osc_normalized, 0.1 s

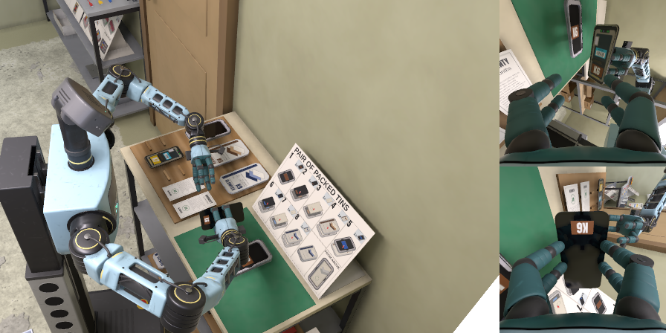R 434 -4 139, -7 88 -46, -9 46 88, 49, tips 19 -33 130, 19 32 131, -19 32 131, -19 -33 131. L 405 141 148, 6 -90 -43, 10 -42 90, 58, tips 19 37 132, 19 -37 131, -19 -37 132, -19 38 131. Base. Camera 247 -1001 1474, 18 66 -73, 98 -18 7

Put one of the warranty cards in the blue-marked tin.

[0.024, -0.027, -0.026, -0.107, -0.020, 0.012, 0.38, 0.000, 0.000, 0.000, 0.000, 0.000, 0.000, 0.000, 0.000, 0.000, 0.000, 0.000, 0.000, -0.025, 0.044, -0.022, 0.117, 0.021, 0.020, -0.04, 0.000, 0.000, 0.000, 0.000, 0.000, 0.000, 0.000, 0.000, 0.000, 0.000, 0.000, 0.000, 0.000, 0.000, 0.000]
